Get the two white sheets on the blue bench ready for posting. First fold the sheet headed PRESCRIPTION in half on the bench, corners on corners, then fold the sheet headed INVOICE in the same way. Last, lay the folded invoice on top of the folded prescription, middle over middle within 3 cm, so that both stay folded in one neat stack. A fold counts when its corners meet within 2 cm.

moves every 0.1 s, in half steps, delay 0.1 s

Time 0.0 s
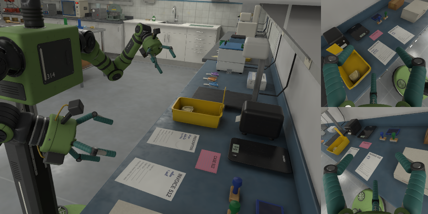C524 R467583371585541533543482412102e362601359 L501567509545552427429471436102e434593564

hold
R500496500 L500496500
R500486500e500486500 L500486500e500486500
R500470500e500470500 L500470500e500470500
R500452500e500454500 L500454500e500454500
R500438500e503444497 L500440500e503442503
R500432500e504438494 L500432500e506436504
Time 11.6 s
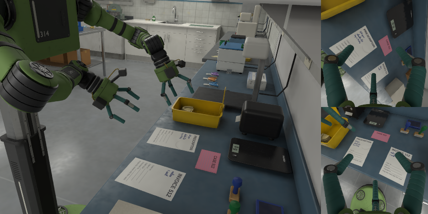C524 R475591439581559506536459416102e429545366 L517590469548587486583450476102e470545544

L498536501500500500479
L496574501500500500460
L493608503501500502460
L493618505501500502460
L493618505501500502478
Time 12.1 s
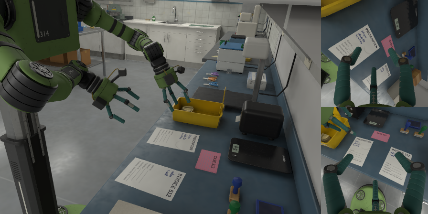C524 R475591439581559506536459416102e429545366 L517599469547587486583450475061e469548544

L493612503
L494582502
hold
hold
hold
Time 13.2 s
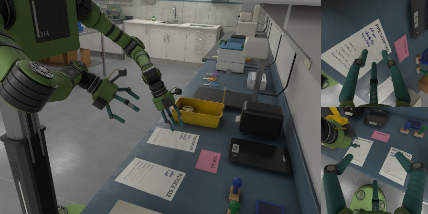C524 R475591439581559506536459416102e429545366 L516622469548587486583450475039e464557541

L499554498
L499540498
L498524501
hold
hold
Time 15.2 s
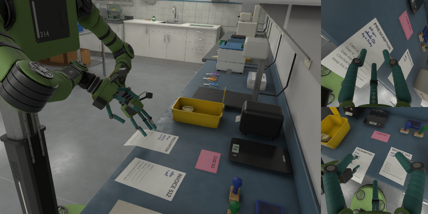C524 R475591439581559506536459416102e429545366 L488625467565573479563433460045e451565546

L468486523516526459500
L468486523518524459503
L466488524518524459500
L465490520518522459500
L460496520519522460500
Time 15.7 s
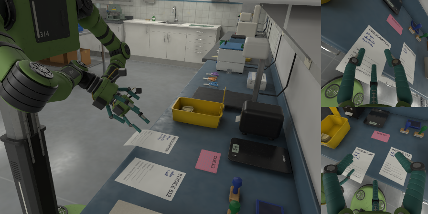C524 R475591439581559506536459416102e429545366 L481622472579556474534426443054e446565551

L455498517521520460505
L450502515523518459500
L445504513523516459500
L442506510525514458500
L442510510525514458504e467530476
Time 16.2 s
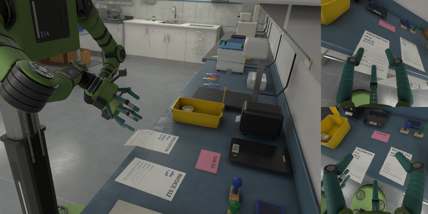C524 R475591439581559506536459416102e429545366 L472622475588536470505430429059e440568552

L443522509524512456500e466534468
L449538507522510457500
L456564504520508458500
L468582500517506461500
L480568499511504472500
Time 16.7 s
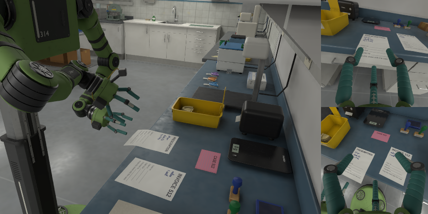C524 R475591439581559506536459416102e429545366 L462629477594514468480445419063e432575545

L491540499
hold
hold
hold
hold
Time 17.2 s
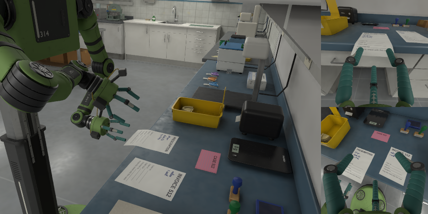C524 R475591439581559506536459416102e429545366 L460636477594506467474450417063e427580537

L521500494501500502497
L542500486500500500493
L561500481500502500500
L567500479500502500496
L569500478
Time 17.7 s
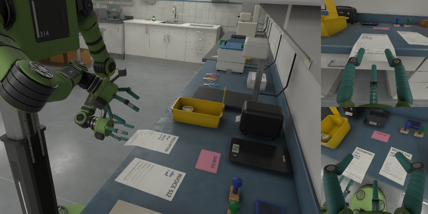C524 R475591439581559506536459416102e429545366 L466636474594507466474450418053e430580536

L565500479500502500473
L546500485
L523500493500500500467
hold
L500502500
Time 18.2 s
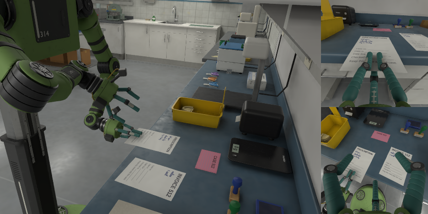C524 R475591439581559506536459416102e429545366 L476636471594507466473450418006e434579535

hold
L500496500501502504500
L505472502508504514500e530472540
L512444504512508525500
L519422505516512535500
L524412506518516540500
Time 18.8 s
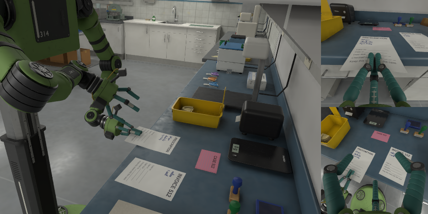C524 R475591438581559506536459416102e429545366 L477633472593513465475451417006e438576539

L526412505520520540500
L527416504521524539500
L530420506523528536500
L532424505523528536500
L533426507523530536500
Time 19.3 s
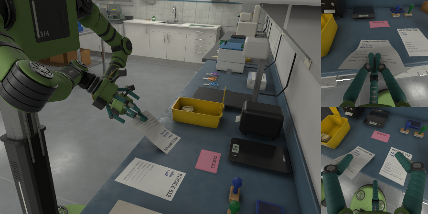C524 R475591439581559506536459416102e429545366 L482616473579543457477457413006e449557557

L533428507523528536500
L531434507524530534500
L529442508526530533500
L528452506527530530500
L528462506529530530500
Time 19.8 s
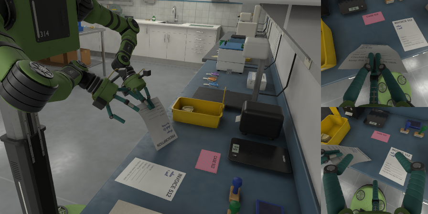C524 R475591439581559506536459416102e429545366 L489603475557568453468465412006e456536566

L528468506528530528500
L529474508530532527500
L526474505530530527500
L525478503532530528500e548464462
L520484497537522529500
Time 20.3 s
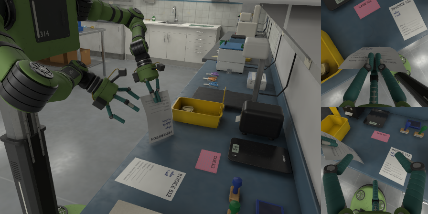C524 R475591439581559506536459416102e429545366 L495596477533585459456476414006e462525565

L517492489539514528500
L509498486532508522500
hold
hold
hold
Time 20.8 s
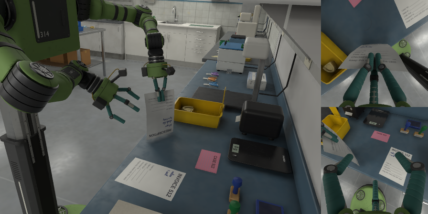C524 R475591438581559506536459416102e429545366 L499594475514596477450487415006e473521554

hold
hold
L502500499
hold
hold
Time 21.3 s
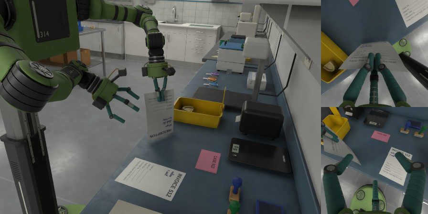C524 R475591439581559506536459416102e429545366 L498594475513597478450487414006e473521553

hold
L511510483497500499500
L520518464
L532524443494500496500
L538524432490500495500
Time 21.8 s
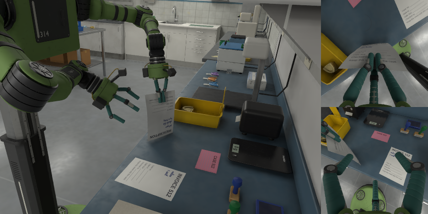C524 R475591439581559506536459416102e429545366 L500595473514596477450487415006e474522551

L540528431480500488500
L536536437472500483500
L529546452464498480500
L521552466461500476500
L515556477458500475500
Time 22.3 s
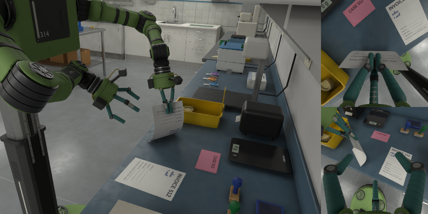C524 R475591438581559506536459416102e429545366 L507602460521591465449480417006e477528545

L511558483458500475500
L508560486458500475500
L506562487458500475500
L503566490461500476500
L500566494464502480500
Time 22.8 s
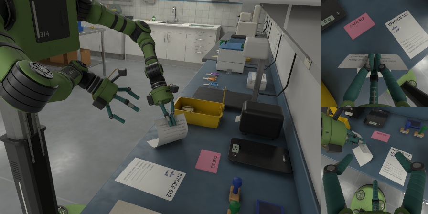C524 R475591438581559506536459416102e429545366 L510613456535573442445466424006e470541549

L498552501475500486500
hold
L499512503494500496500
hold
hold
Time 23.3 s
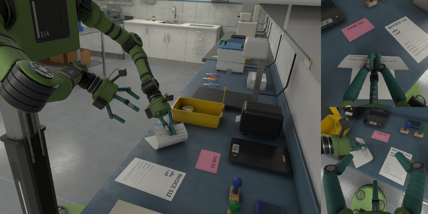C524 R475591439581559506536459416102e429545366 L510622455541559431441459430006e461553549

hold
R531524518500494500476 L489508517
R559548537500488500460 L481514533
R584568551500482500460 L472522549499498498500
R591572557501480502460 L470524556497498499500
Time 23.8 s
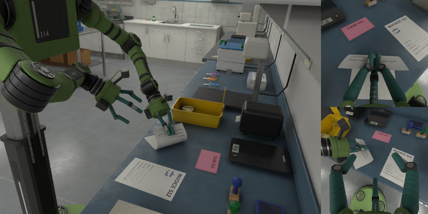C524 R479594440581559508538459417080e430545368 L509623457541559430440460431006e459554551

R593574558501478502473 L468524557
R593576556501478502474 L470524555
R587578554500482500500 L472526545
R581582550500486500500 L478530536499500498500
R573586545 L487524522
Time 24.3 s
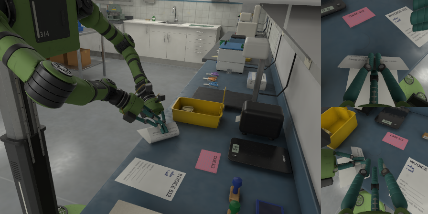C524 R497609452579559519549459423021e435548379 L503628468542558430441459431006e450556558

R561588536
R542582525
R523574510
R509558501
R501544497
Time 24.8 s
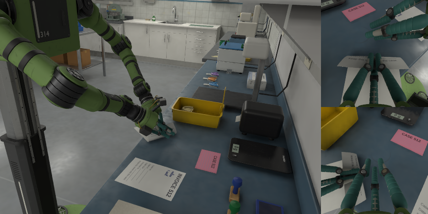C524 R509625459578559521551459425021e436556394 L501631471543557430440459431006e447557559

R499526498
R500510500
R508480503500498500500 L501500502
R519458510
R542454520
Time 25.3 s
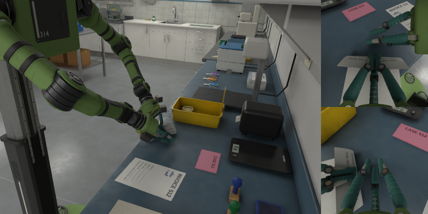C524 R509630459578559522552459425021e434558397 L501631470543557430440459431006e447557559

R556470528
R551502527
R535530519
R518540508
R505536502
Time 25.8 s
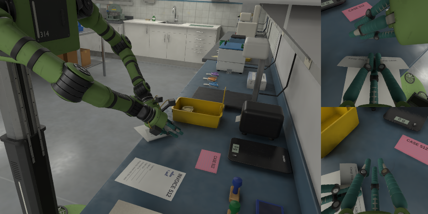C524 R518626463578559522552459425021e438555404 L501631471543557430441459431006e447557559

R500522500
R496508500
R486476491
R466448479 L500500500
R435446459
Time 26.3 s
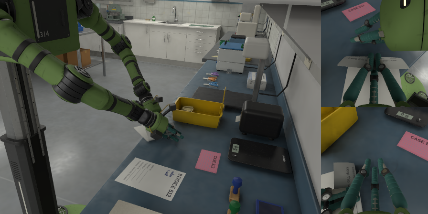C524 R518630463578559522552459425021e436557407 L501631471543557430441459431006e447557559

R406464446
R403504443
R420532454
R450548470
R475544486 L501500502500500500514
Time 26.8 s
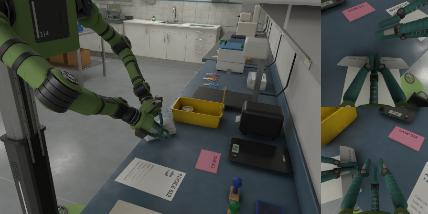C524 R503625454578559522552459425021e433556387 L501631470543557430440459431006e447557559

R492530495 L504496499
L504490494500500500519
L502488495
L497490503500500500503
L482488531
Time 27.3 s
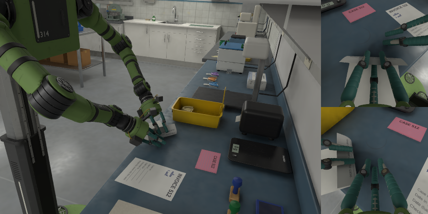C524 R500631452578559522552459425020e430559387 L501630470543557430441459431026e447557559

L464484561501500502507
L458456570504500505500
R498496501 L467430558508500505500
R490464497 L481434533
R479430495 L491460514
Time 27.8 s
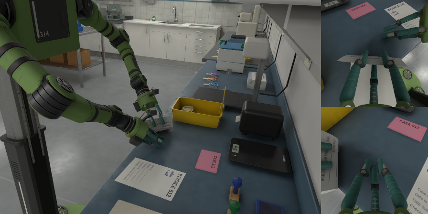C524 R500631452578559522552459425020e430559387 L496624479542559431441460430036e443549567

R468400489500502500500
R454392488500506500500
R439392487500510500500
R426398486500514500500
R416402481500518500500e493476466
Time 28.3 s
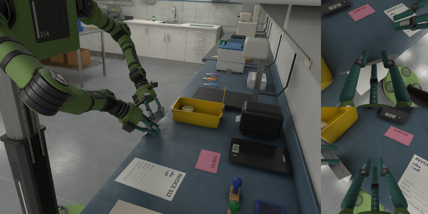C524 R493614450578559521550460424021e432552377 L494619481541561432442461429036e444543570

R410406477500522500500
R407408476500524500500
R410416477500522500500
R433438483500516500500
hold
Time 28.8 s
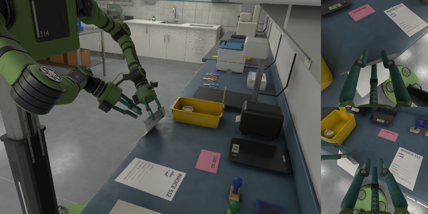C524 R475595446580559510540460418021e430549372 L495619481541561432442461429036e444543570

L500500500501500502500
hold
hold
hold
hold
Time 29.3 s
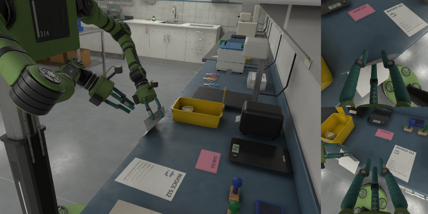C524 R471591445580559507537460416021e430549372 L495619481541562432442460429036e445543570

L498504505500500500490
L497508508500500500490
L495512510500500500490
L495512508500500500490
L496510506500500500490
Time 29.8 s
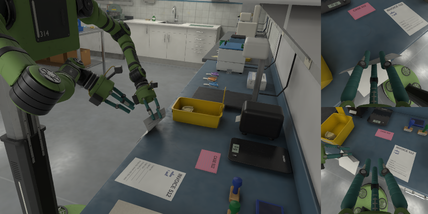C524 R471591445580559507537460416021e430549372 L494620482541562432442460429026e444543570

L496508506500500500490
hold
L499502503500500500490
L500502500500500500492
hold
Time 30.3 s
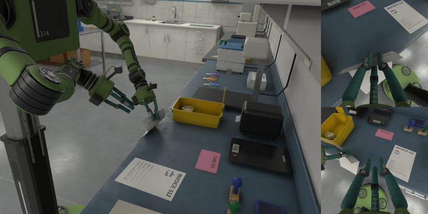C524 R471591445580559507537460416021e430549372 L493621483541562432442460429014e443543571

L500502500500500500497
hold
hold
hold
hold
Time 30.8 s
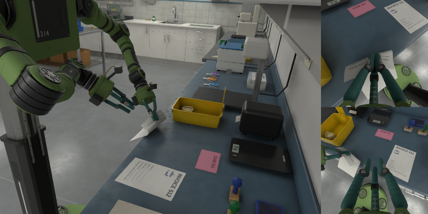C524 R471591445580559507537460416021e430549372 L493621483541562432442460429004e443544570

L500500500500500500510
hold
L500498500500500500497
L500498500500500500494
hold
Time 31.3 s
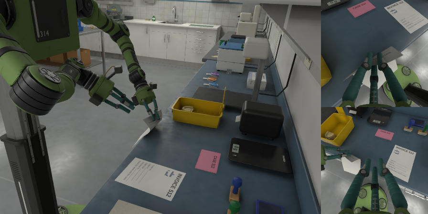C524 R471591445580559507537460416021e430549372 L493621483541562432442460429014e443544570

L500500500
hold
hold
hold
hold
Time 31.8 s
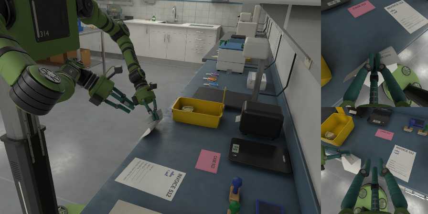C524 R471591445580559507537460416021e430549372 L493621483541562432442460429006e443544571

hold
hold
hold
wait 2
L512488487503500501500
L525478475506500504500
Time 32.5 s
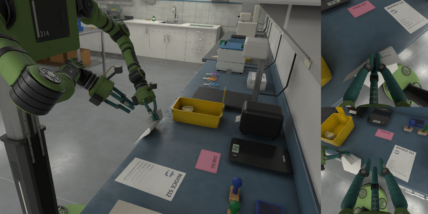C524 R471591445580559507537460416021e430549372 L493621483541562432442460429006e443544570

L539466461510500505500
L542464458511502506500
L541464452514502508500
L540466448514502508500
L540468442516500509500e563488452
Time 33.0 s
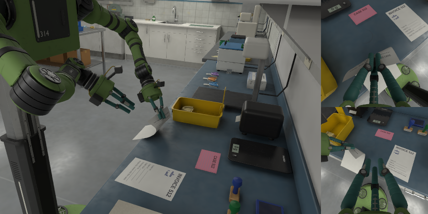C524 R471591445580559507537460416021e430549372 L501615475538567436443463427006e454539566

L540470437516500509500
L539474434514500509500
L538480432512500508500
L538488432508500505500
L536496432
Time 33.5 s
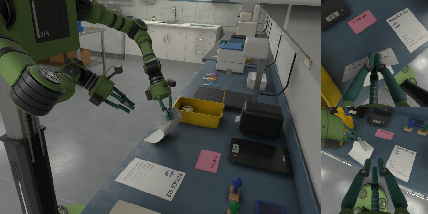C524 R471591445580559507537460416021e430549372 L509610463534575443445467423006e466537556

L534502433
L531504437
L523502455
hold
L503500492500500500500
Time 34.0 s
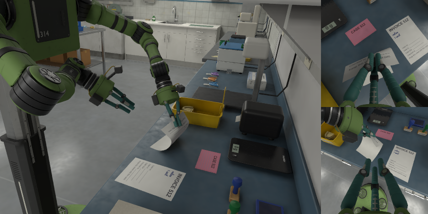C524 R471591445580559507537460416021e430549372 L515610451533577445445468423006e474539544

hold
hold
hold
L496492506499496513500
L492484512497490527500
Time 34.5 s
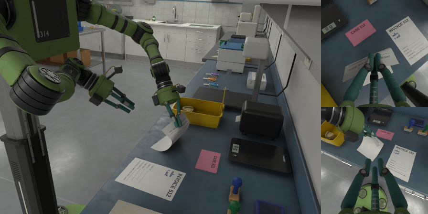C524 R471591445580559507537460416021e430549372 L515610450533577445445468423006e474540543

L490476519497484536500
L487474522496482540500
L485472523497482542500
L485472521495484543500
L483472522499484543500
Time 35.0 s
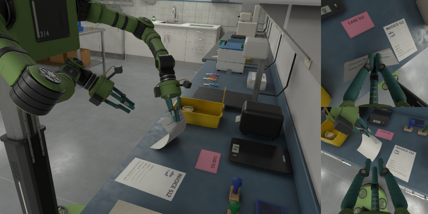C524 R471591445580559507537460416021e430549372 L513605454519582446464454419006e475534545

L480470521501486542500
L476468522510490541500
L473466523516492541500
L467466526520496540500
L466468522523498536500
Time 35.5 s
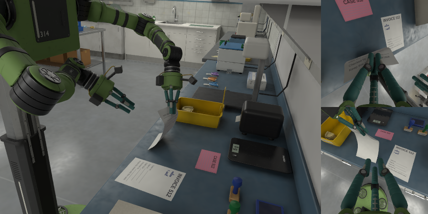C524 R471591445580559507537460416021e430549372 L509599459499587450485451414006e476530546

L474478516516500526500
L486486508510500515500
hold
hold
hold
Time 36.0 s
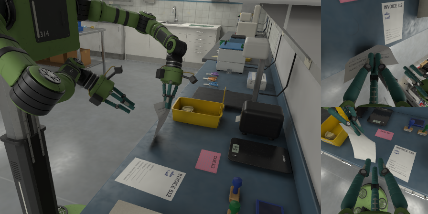C524 R471591445580559507537460416021e430549372 L505595461487590458492457410006e478528544

hold
R514528492500490500497 L513508491493500488500
R529554487499480503500 L529518480485500478500
R541578478499472503500 L539528474480500469500e492514507
R544584476499470503500 L542532471476500466500
R546588474499468503500 L539538474476500464500
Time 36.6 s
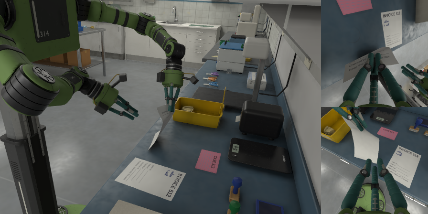C524 R475599443579560515545460420018e428548368 L509598458497587451487451414006e477529544

R546588476499468503496 L534544476476500464500
R544588476500466504500 L529548480476500464500
R543582477500468504500 L527550481476500464500
R530560482500476504500 L523552482476500464500
R517534489501486502500 L518550485476500466500
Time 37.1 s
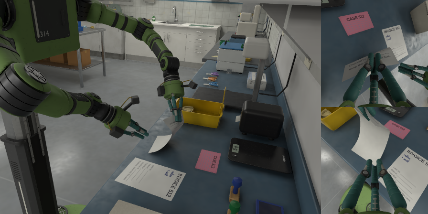C524 R484616439573561531562460432014e425546363 L516607454517576438474442423006e474535545

L509536490482500477500
hold
hold
L500502500499500498500
hold
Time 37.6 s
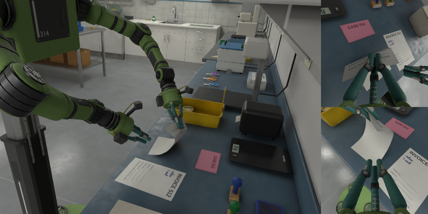C524 R486619438571562534565461435014e425546363 L517613452526567431466439428006e472541545

hold
hold
R511514506500486500500
R523526510500472500500
R533538513500460500500
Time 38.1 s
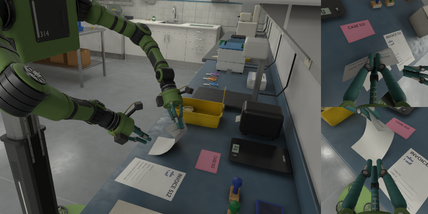C524 R486620438570562536567461437014e425546363 L517613452526567431466439428006e472541545

R535542514500456500500
R531544514500462500500
R525542514500470500500
R513540512500482500500
R508534510
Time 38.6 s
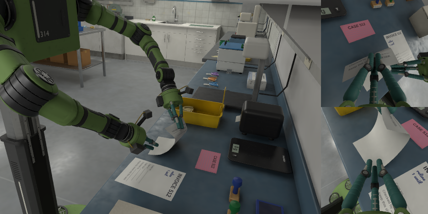C524 R493628441559562553581461456014e427548367 L517613452526567431466439428006e472541545

R502524506
hold
hold
hold
R501506502
